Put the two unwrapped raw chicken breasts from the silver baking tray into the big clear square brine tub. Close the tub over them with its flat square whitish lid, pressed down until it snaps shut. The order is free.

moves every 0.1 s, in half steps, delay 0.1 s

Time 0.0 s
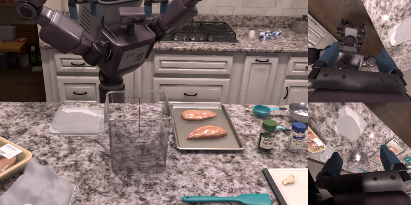C526 R427579609501600499567500574094e360577644 L501586654500600500433500426094e555565717

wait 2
R501502496501502498500
R500508490502506497500
R498512483504510495500e495514483
R500518477505514494500e493520474
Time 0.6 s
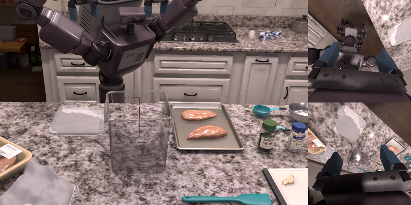C526 R427581607503600501570497571094e359578642 L501586654500600500433500426094e555565717

R504522470506518492500e491524470
R506528467507522491500e490526467
R508534463510524487500e493532461
R513538457511526489500e495536455
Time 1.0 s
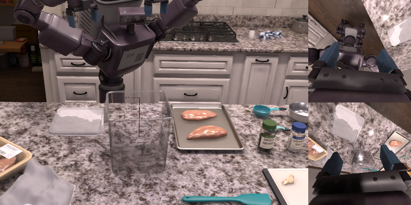C526 R428587600511599506580488559094e358584635 L501586654500600500433500426094e555565717

R520544452514530488500e500538449
R527548453517532491500e503542444
R535552456519534492500e509544441
R546558455521536493500e514544437
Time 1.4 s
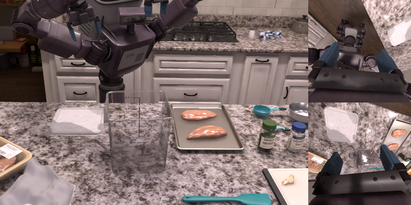C526 R434597589521597515590475536094e359593622 L501586654500600500433500426094e555565717

R556562458521536496500e522546433
R565564462522536497500e530544432
R576564468524536501500e539542431
R585564476525538504500e546540432
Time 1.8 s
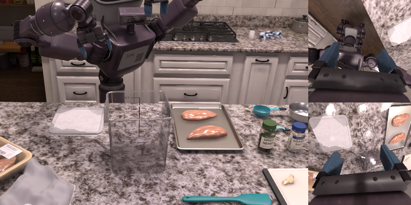C526 R448611581528593525595470505094e365602608 L501586654500600500433500426094e555565717

R594564485522538507500e555534434
R601562495521536512500e564526438
R606560505522534515500e573522443
R608560514519536518500e578518447
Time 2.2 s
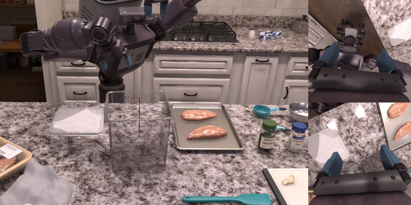C526 R470625579528590533595480474094e379609594 L501586654500600500433500426094e555565717

R609556523515536520500e583506456
R606552533512534520500e587500461
R603548541508532522500e588492465
R599548542504534524500e591484475
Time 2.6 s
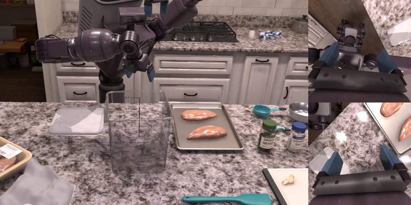C526 R493636586522591536586499450094e399609585 L501586654500600500433500426094e555565717

R594546546500534523500e592476483
R584542548498532522500e589474491
R575538547495532522500e584472497
R568536543492532519500e583468504
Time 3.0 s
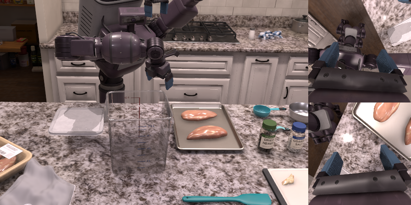C526 R512645596514594530570512430094e419603582 L501586654500600500433500426094e555565717

R559536539489530517500e580462512
R551532535489530517500e573460517
R543528529488528516500e568462520
R537526521486526512500e561464523
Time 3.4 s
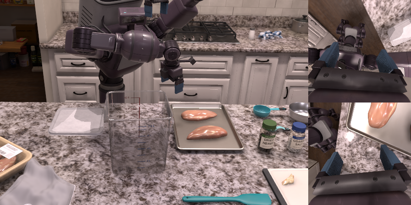C526 R524653604507598520551514415094e435595586 L501586654500600500433500426094e555565717

R532522515484524510500e556464526
R525520510485522509500e549468526
R522514507487520507500e541470525
R516514505488518506500e534476522
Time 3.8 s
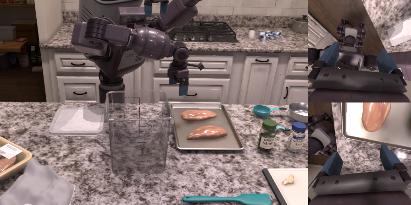C526 R530657607502600509535507406094e446588591 L501586654500600500433500426094e555565717

R516510500489516504500e525478520
R510506500490512503500e519480518
R507502501493508502500e518482516
R506504499496506502500
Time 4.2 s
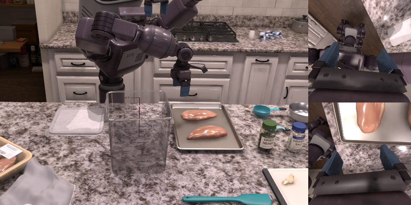C526 R532659607500600502525501403094e451584595 L501586654500600500433500426094e555565717

R504504498497504500500
R501500498497502500500
R499496502
hold
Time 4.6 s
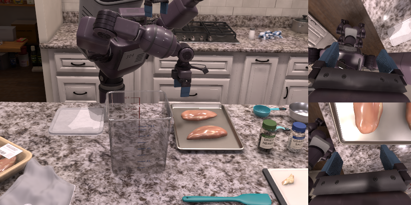C526 R533659607500600500523500403094e452583596 L501586654500600500433500426094e555565716

hold
hold
hold
hold
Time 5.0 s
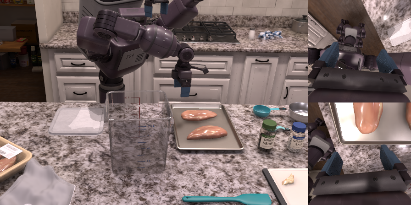C526 R533659607500600500523500403094e452583596 L501586654500600500433500426094e555565716

R499498502
hold
hold
hold
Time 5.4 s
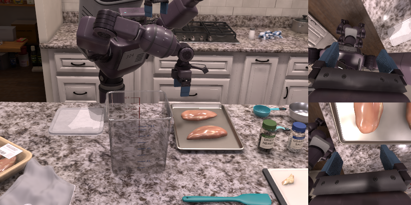C526 R533659607500600500523500403094e452583596 L501586654500600500433500426094e555565716

hold
R512518491
R528536481
R539550477
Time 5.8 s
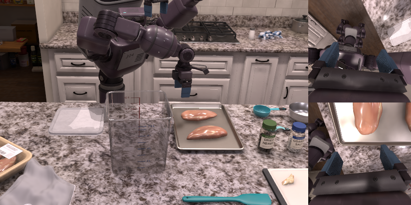C526 R534661606500600500523500403094e453584596 L501586654500600500433500426094e555565717

R541552477
R535544479
R525530484
R513516493
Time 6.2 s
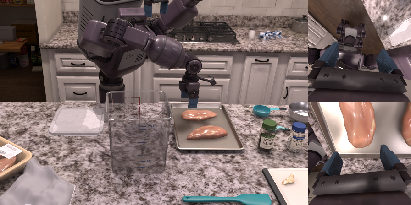C526 R542671601500600500523500403094e462591595 L501586654500600500433500426094e555565716

R504506498
hold
hold
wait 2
R500502500
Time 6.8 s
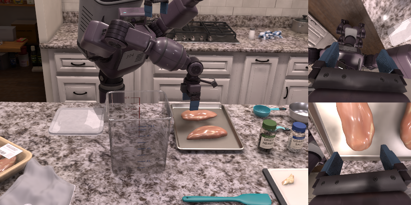C526 R543673601500600500523500403094e464593595 L501586654500600500433500426094e555565716

hold
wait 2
R500524500e506504502
R500546500e513514500
R500558500e515522497
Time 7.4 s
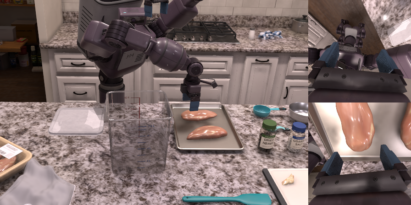C526 R543675601500600500523500403094e464593595 L501586654500600500433500426094e555565717

R498560499
R500552500
R500540500
R500528500
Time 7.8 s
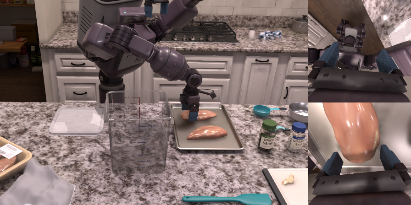C526 R543687600500600500523500403094e468599594 L501586654500600500433500426094e555565717

R498524499
R498524499
hold
hold
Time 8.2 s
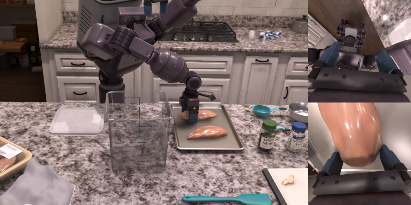C526 R544689600501600500523500403094e469600594 L501586654500600500433500426094e555565717

hold
R498512499500500500460
R498502499500500500460
R498500499502500501460
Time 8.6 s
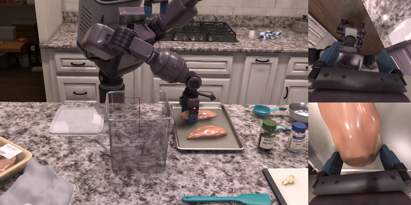C526 R544689600501600500523500403094e468600594 L501587654500600501433500426094e556566716

hold
R499500502500500500460
hold
hold
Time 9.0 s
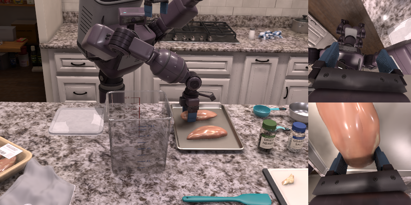C526 R543689600501600500523499403052e468600594 L501586654500600500433500426094e555565717

hold
hold
R500490500500500500495
R500476500
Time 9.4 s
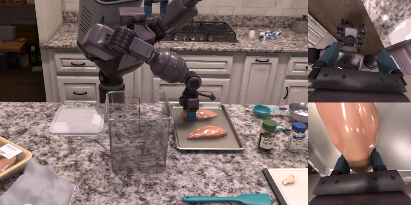C526 R543689600500600500523500403048e468600594 L501586654500600500433500426094e555565717

R500454500
R500434500e484468508
R500414500500500500495e479458511
R500406500e479460511
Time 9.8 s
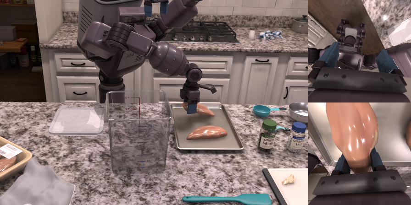C526 R543675600500600500523499403046e464593595 L501586654500600500433500426094e555565717

R501420498e481470508
R501442498e485478506
R500470500502500501495e496488505
hold
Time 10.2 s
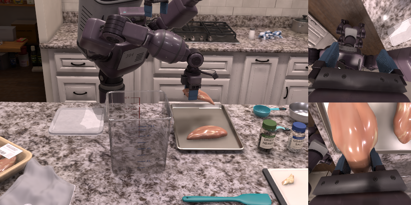C526 R543662600500600500523500403044e461588597 L501586654500600500433500426094e555565717

hold
hold
R500500500500500497495
hold
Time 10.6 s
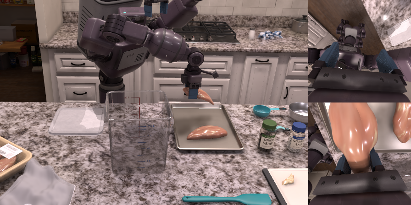C526 R543661600500600500523500403043e461587597 L501586654500600500433500426094e555565717

R500500500
hold
R500498500500500500495
hold
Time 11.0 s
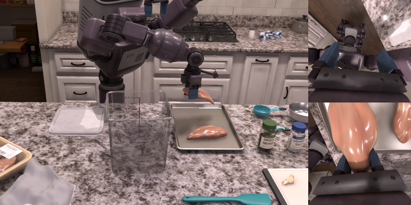C526 R543661600501600500523500403041e461587597 L501586654500600500433500426094e555565717

hold
hold
R502500501500500500495
R498494499500502500500
R488474483501512498500
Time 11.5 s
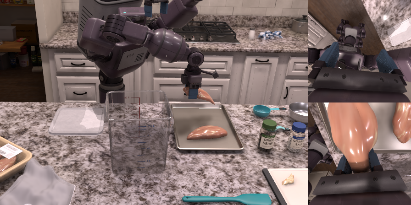C526 R543661600500600500523500403040e461587597 L501586654500600500433500426094e555565717

R476448466501526498500
R467426451500540500495
R462412445500546500500e449482493
R459408439500550500500e446486491
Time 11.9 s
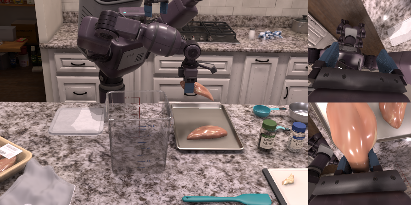C526 R537646591501600500496500400038e451583596 L501586654500600500433500426094e555565717

R457408438500550500500e449488493
R457406438500550500495e455494493
R459404439498550499500
R456406437500552500500
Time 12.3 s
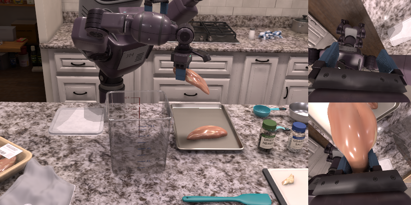C526 R527626577501600500459501409037e442581595 L501586654500600500433500426094e555565717

R455410434500552500500
R449424426499550502495e481498498
R439440419499550502500
R431462413500550500500
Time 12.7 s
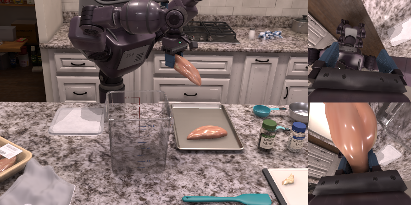C526 R515610561501600501427501431036e437580594 L501586654500600500433500426094e555565717

R427474412498548499500
R423484411497548500495
R424490409499546502500
R425492411500544500500
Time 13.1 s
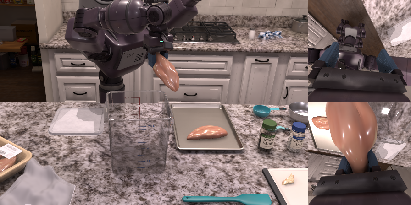C526 R499606542501600501408501462035e432583592 L501586654500600500433500426094e555565717

R432492418500540500500
R446494437497532500495
R464494459497522500500
R485496480499510502505
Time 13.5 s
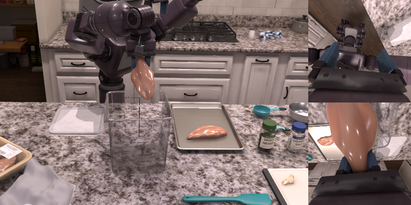C526 R487605527502600501401502486034e433585591 L501586654500600500433500426094e555565717

R498498493
R503500500499500502505
hold
hold
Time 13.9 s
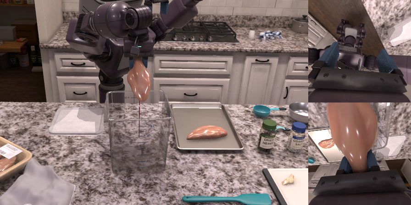C526 R486605527500600501401501487032e434586591 L501586654500600500433500426094e555565717

R500498500498498499500
hold
R500498500
Re503494502
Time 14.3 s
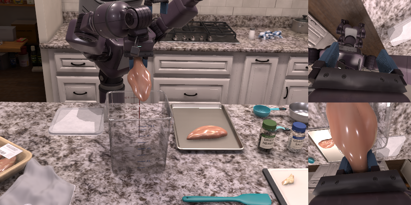C526 R486605527501600500401501486032e434586591 L501586654500600500433500426094e555565717

R500498503500500500505
R502498501
hold
hold
